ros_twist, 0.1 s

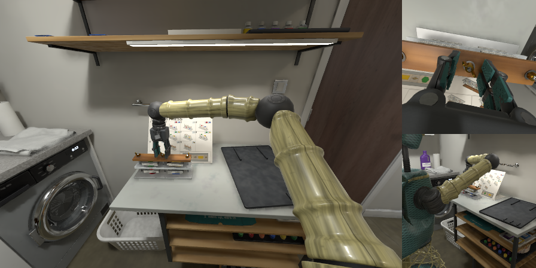R 779 77 139, 0 2 -100, 33 94 2, 46. Base. Camera 141 -17 539, 89 -16 -43, -18 -98 0

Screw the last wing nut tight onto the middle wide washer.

twist: {linear: {x: 0.000, y: 0.000, z: 0.000}, angular: {x: 0.01, y: -0.01, z: 1.99}}
gripper: {position: 0.046}
cmd_vel: {linear: {x: 0.000, y: 0.000}, angular: {z: 0.00}}
